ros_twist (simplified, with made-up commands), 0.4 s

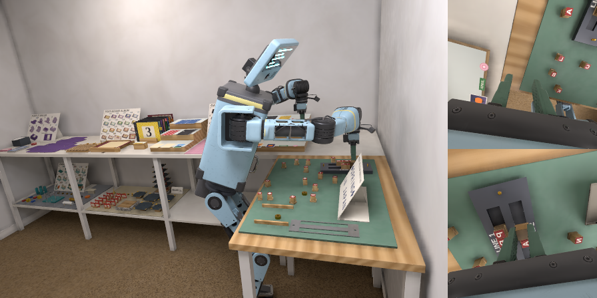R 554 -2 87, 0 -14 -99, -14 -98 13, 19. L 337 260 212, 0 -1 -100, -14 -99 1, 36. Base. Camera 218 -1517 633, -19 94 -29, 98 16 -11

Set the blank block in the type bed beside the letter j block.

right_twist: {linear: {x: -0.002, y: 0.000, z: -0.063}, angular: {x: 0.00, y: -0.02, z: 0.00}}
right_gripper: {position: 0.000}
left_twist: {linear: {x: 0.000, y: 0.000, z: 0.000}, angular: {x: 0.00, y: 0.00, z: 0.00}}
left_gripper: {position: 0.036}
cmd_vel: {linear: {x: 0.000, y: 0.000}, angular: {z: 0.000}}
